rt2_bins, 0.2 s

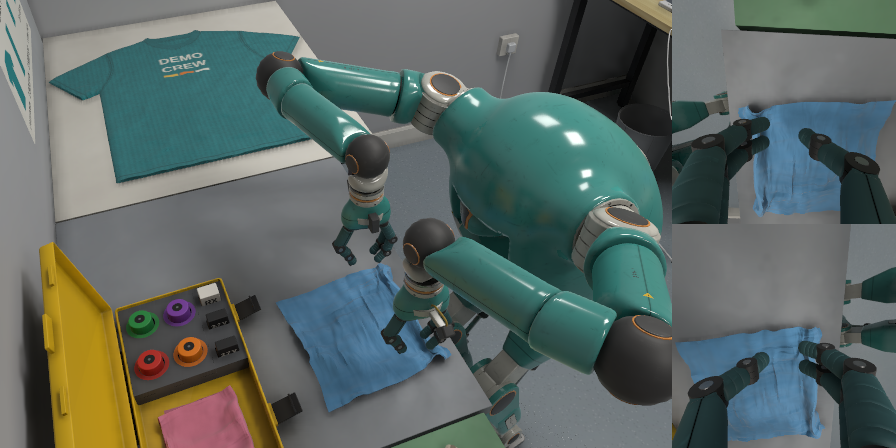R 368 -67 854, 0 1 -100, -99 15 1, 32, tips 0 -25 145, 12 24 147, -12 24 146. L 394 142 853, -1 1 -100, 99 -14 -1, 31, tips 0 25 145, 12 -23 146, -12 -23 146. Base. Camera 789 584 1689, -35 -63 -70, -88 48 0

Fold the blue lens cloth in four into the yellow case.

0 141 126 126 127 127 128 191 128 128 128 128 128 128 128 128 128 141 127 127 127 127 128 192 128 128 128 128 128 128 128 128 128 128 128 128
